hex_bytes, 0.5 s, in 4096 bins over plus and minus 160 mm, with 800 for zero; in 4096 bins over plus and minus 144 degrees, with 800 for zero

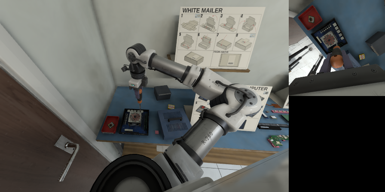R -30 375 390, 1 100 0, 36 0 93, 31. Base. Head -16 45. Camera 619, 0 71 71, 100 0 0

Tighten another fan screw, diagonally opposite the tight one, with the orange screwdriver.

7E67DE8077FE80148ECE0800800800800800
